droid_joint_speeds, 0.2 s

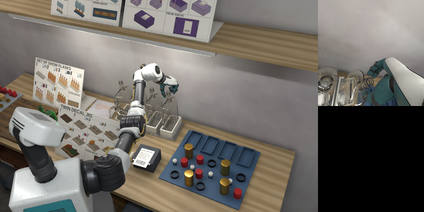R joints 68 20 38 -19 -80 47, 635 -529 283, 0 0 -100, 43 -90 0, 40, tips 15 19 124, 24 75 125, 7 74 125, -10 40 65, -21 39 59. Torso joints 384. Base. Camera -670 -276 1328, 75 -11 -65, -21 -97 -8

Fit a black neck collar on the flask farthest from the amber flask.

[0.20, 0.02, 0.14, -0.02, -0.29, -0.16, 0.58, 0.000, 0.000, 0.000, 0.000, 0.000, 0.000, 0.000, 0.000, 0.000, 0.000, 0.000, 0.006, 0.000, 0.000, 0.000, 0.000, 0.000, 0.000, 0.00]
